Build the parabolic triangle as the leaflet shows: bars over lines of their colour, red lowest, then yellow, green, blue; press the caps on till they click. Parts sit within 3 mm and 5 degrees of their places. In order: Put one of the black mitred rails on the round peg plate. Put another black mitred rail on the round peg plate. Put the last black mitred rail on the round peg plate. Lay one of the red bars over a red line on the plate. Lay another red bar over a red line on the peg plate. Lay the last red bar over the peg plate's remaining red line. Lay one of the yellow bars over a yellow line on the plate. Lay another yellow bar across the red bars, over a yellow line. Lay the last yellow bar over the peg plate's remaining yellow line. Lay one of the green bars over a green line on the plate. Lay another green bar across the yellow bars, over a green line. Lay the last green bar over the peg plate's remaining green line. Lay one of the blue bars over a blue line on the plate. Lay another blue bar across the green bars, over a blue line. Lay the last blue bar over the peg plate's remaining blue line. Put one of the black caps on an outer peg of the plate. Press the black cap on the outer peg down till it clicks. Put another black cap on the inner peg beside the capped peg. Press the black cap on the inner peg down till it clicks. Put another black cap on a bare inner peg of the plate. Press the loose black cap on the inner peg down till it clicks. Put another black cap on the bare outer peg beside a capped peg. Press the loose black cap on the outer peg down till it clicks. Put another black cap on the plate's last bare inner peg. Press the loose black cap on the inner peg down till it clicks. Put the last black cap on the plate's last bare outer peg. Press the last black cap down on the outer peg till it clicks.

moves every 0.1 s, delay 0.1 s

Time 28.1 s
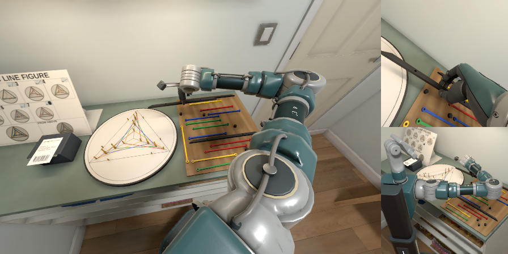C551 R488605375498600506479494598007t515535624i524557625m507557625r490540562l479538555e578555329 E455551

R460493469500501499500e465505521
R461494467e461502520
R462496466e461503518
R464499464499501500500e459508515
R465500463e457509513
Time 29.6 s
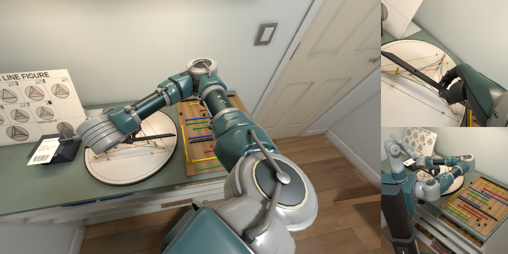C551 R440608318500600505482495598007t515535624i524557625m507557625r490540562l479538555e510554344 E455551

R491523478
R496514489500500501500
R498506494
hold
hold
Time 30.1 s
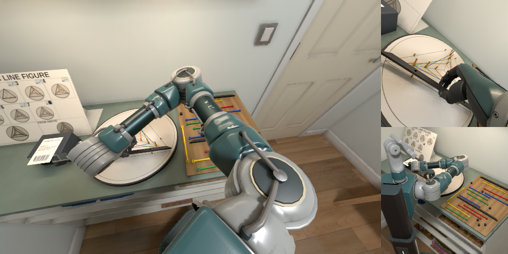C551 R436616310500600504483495598007t515535624i524557625m507557625r490540562l479538555e499559341 E455551

R500500499
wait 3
R501500499
R501501499e500495500
R501504499e499491500
R500505499e496491501
R500506499e499493500
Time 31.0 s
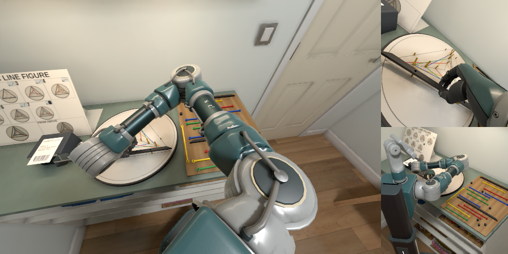C551 R436617310500600504483496598007t515535624i524557625m507557625r490540562l479538555e498557341 E455551

R500505499e498494499
R500505499e497492499
R500505498e496493499
R500504499e498497499
R500505499e501502500
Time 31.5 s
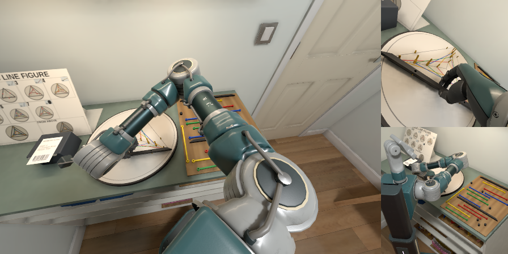C551 R436619310500600504483496598007t515535624i524557625m507557625r490540562l479538555e497553340 E455551

R500504499
hold
hold
hold
R500503499
R500506499
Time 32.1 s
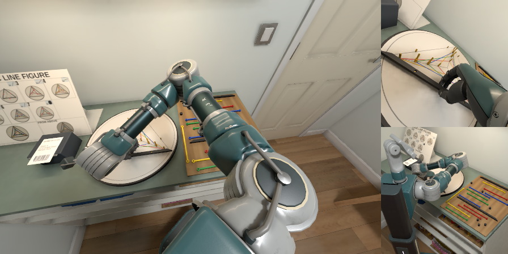C551 R436621310500600504483496598007t515535624i524557625m507557625r490540562l479538555e497554340 E455551

R500505499
R500502499
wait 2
Rt501507498i499496499m500497499
Rt500499500i500499500m500499500
Ri500501500m500501500
Rt500499500i500502500m500502500
Rt500498500i500503500m500503500
Rt500497500i500503500m500503500
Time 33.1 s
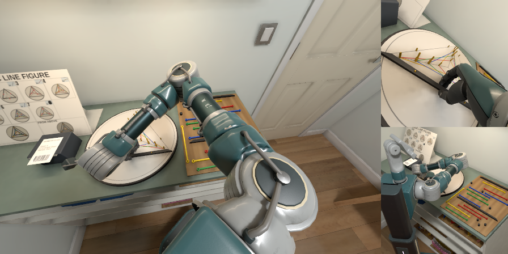C551 R436623310500600504483496598010t515534624i524558626m507559625r490540562l479538555e497555340 E455551

Rt500496500
Rt500496500
Ri500501500m500501500
Rt500496501
hold
Rt500496501
Rt500495501
R500498499
R500494498e499491500
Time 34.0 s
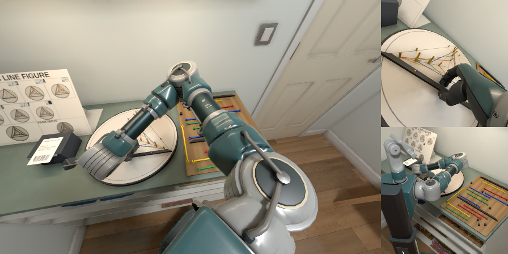C551 R436623310500600504483496598016t515531624i524562626m507562625r490540562l479538555e497555340 E455551

R500487498
R500480498t500502500i500501500m500501500r500500502l500500502e498477498
R502481504t500503500e504479500
R505489512r500500502
R511495526t500502500r500500502l500500502
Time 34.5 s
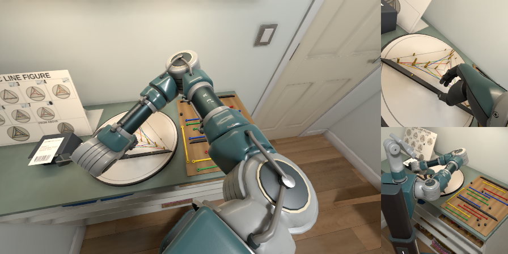C551 R437617311500600505483495598018t515529624i524563626m507563625r490540564l479538557e497548340 E455551

R516495541
R521494550r500500502
R524496552l500501501e554495508
R525497550e554500505
R527498549
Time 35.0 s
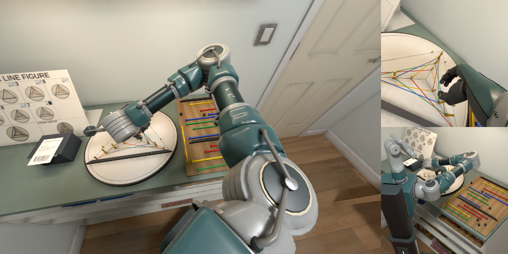C551 R446614334500600504483496598017t515531624i524563626m507563625r490540566l479539559e518545345 E455551

R529499549501500500500
R531500548
R532500546
R534500545e545502491
R536500544e542502489
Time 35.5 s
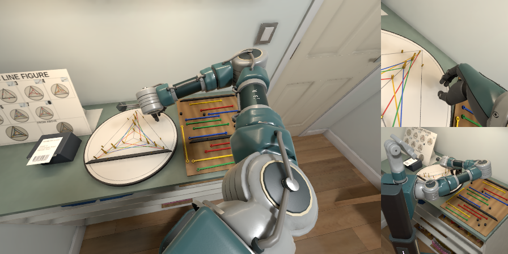C551 R461614359500600505483495598017t515531624i524563626m507563625r490540566l479539559e544547344 E455551

R538500542e541504487
R540500540e538507486
R541500539e535507485
R543501538e532504484
R544501536
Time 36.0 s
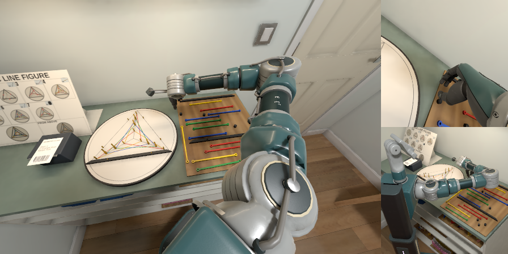C551 R481615381500600505483495598017t515531624i524563626m507563625r490540566l479539559e564550337 E455551

R545500534
R547501532
R548502531501500500500
R549502529
R549502527
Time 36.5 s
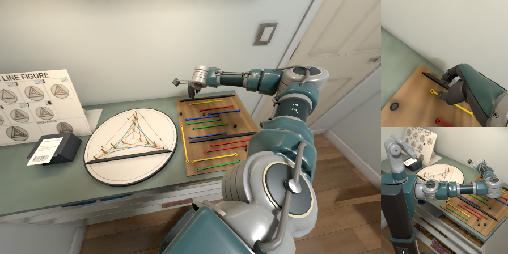C551 R504616399499600505483495598017t515531624i524563626m507563625r490540566l479539559e578553329 E455551

R550503525
R543504521
R532503514501500501500
R518502507
R508501502
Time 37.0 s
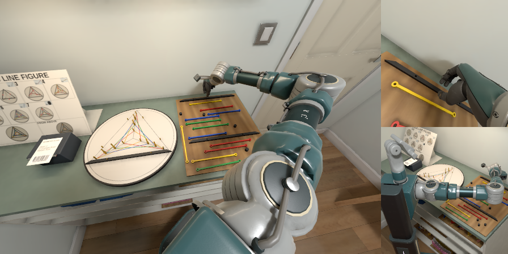C551 R525618410498600506483494598017t515531624i524563626m507563625r490540566l479539559e585554323 E455551

hold
hold
hold
R500506498
R500513498
R500516498
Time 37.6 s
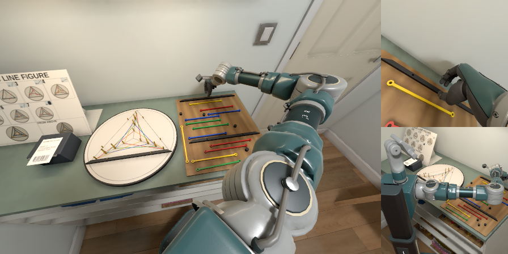C551 R526619411498600506483494598017t515531624i524563626m507563625r490540566l479539559e586555322 E455551

R500512498
R500509498
R500506498
hold
hold
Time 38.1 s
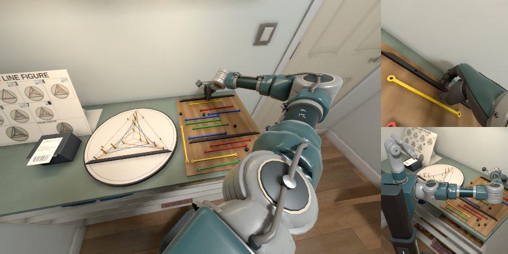C551 R526625410498600506483494598017t515531624i524563626m507563625r490540566l479539559e585555323 E455551

hold
Rt500503500i500497500m499497500
Rt500502500i500498500m499499500
Rt501509498i499495499m499496499r500501498l500500499
Rt502516495i499492497m500493497r500500497l500500497
Rt502521493i499490497m500491496l501500497
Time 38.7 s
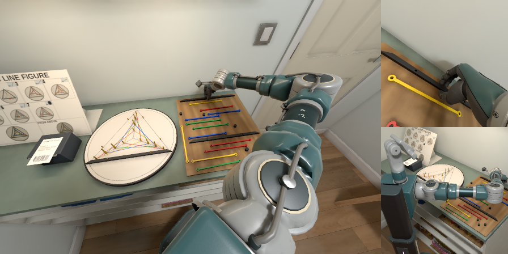C551 R526625410498600506483494598013t515532624i524561626m506561625r490540566l479539559e585555323 E455551

Rt502517494r500500497
Rr500500497l501501498
Ri498491497m499492497r500500497l501501498
Rr500500497l500500498
Rr500500497l500500498
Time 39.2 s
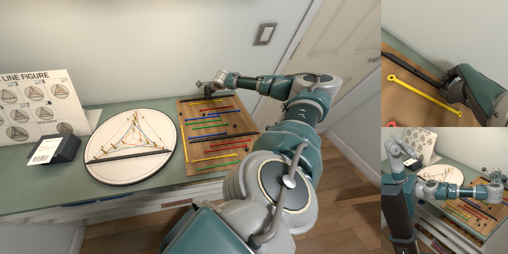C551 R526626410498600506483494598007t515537624i524558625m506559624r491540561l479540555e585555323 E455551

hold
Rt502517494r500501498l501498501
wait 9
R500497499
R500494499
R500490499
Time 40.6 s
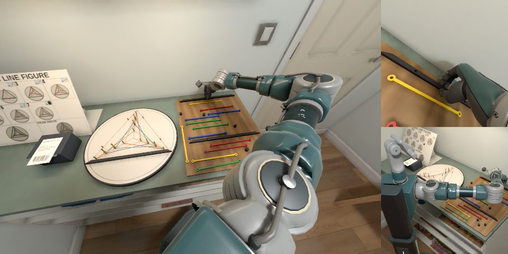C551 R526625410498600506483494598007t515537624i523559625m506559625r491541558l480538554e585555323 E455551

R499488498
R499486498
R499485498
R500485499
R500488499
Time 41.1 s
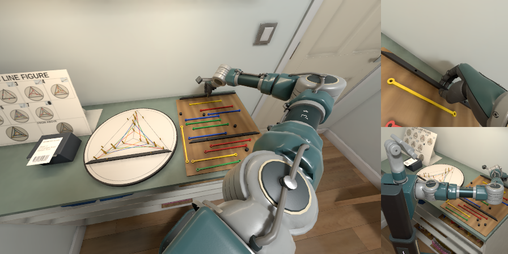C551 R526620410498600506483494598007t515537624i523559625m506559625r491541558l480538554e586555322 E455551

R500492499
hold
R500499498
hold
R499499498
R496497495500497500500
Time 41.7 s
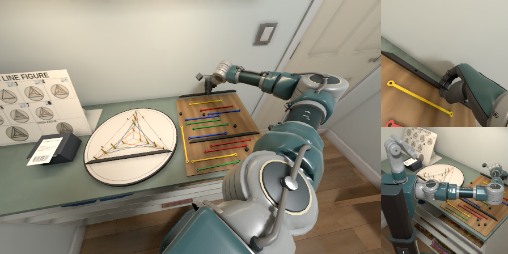C551 R526617410498600506483494598007t515537624i523559625m506559625r491541558l480538554e586555322 E455551

R491496491500493500500
R484495486500487500500
R478496481500483500500
R475496479500481500500
R475497478500480500500
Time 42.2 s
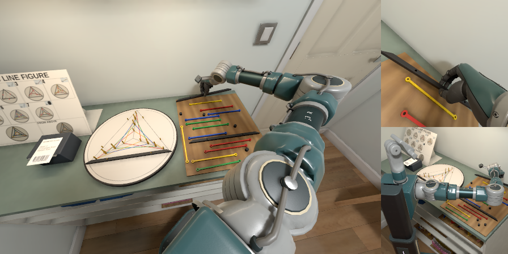C551 R519615404497600506464494593007t515537624i523559625m506559625r491541558l480538554e587555321 E455551

R475497479500480500500
R475498479500480500500
R474497479500480501500
R474498478500480500500
R475498478500480500500
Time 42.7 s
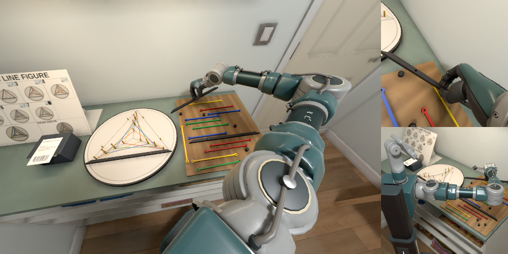C551 R506614394495600504434494575007t515537624i523559625m506559625r491541558l480538554e587554321 E455551

R475499478500480500500
R475498479500480501500
R475498479500480500500
R475498479500481500500
R475499479500481500500
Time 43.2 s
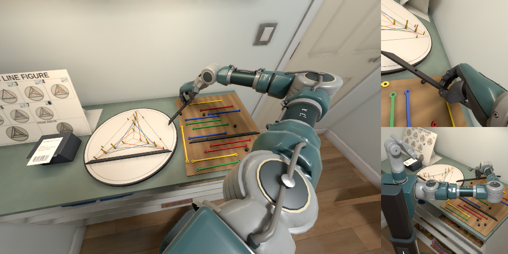C551 R493614384494600503412494547007t515537624i523559625m506559625r491541558l480538554e584554324 E455551

R475499479500480500500
R475499479500480500500
R475499479500480500500
R475499478500480500500
R475499478500480500500
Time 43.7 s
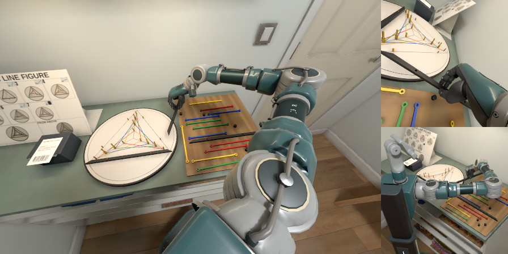C551 R480614373494600501401494513007t515537624i523559625m506559625r491541558l480538554e577554329 E455551

R475500479499480500500
R474500479499481500500
R474499479500481500500
R475499478500480500500
R475500479500480500500
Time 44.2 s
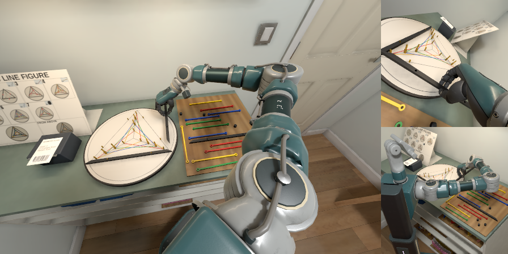C551 R467614363494600498403493478007t515537624i523559625m506559625r491541558l480538554e567554336 E455551

R475500479500480500500
R475501479500481500500
R475502479500481500500
R476502480500482500500
R482502484500486500500
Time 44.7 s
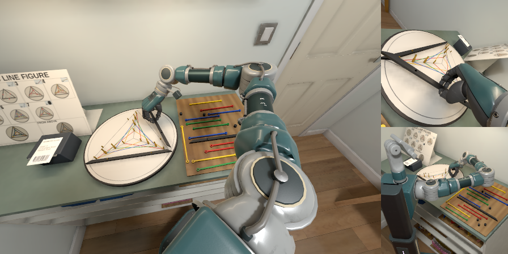C551 R455615352495600496416493446007t515537624i523559625m506559625r491541558l480538554e553556342 E455551

R489502489500491500500
R495501494500495500500
R497500497
hold
hold
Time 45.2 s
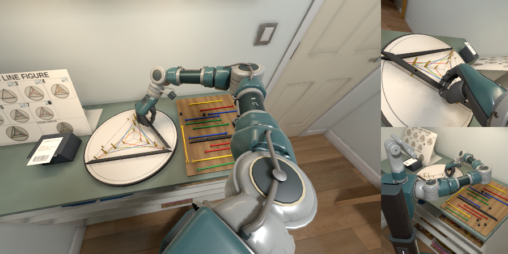C551 R450616349495600495423493436007t515537624i523559625m506559625r491541558l480538554e546557344 E455551

R501500499501500500500
hold
R500499498
hold
R500499498499500500500
R501501498499499499500
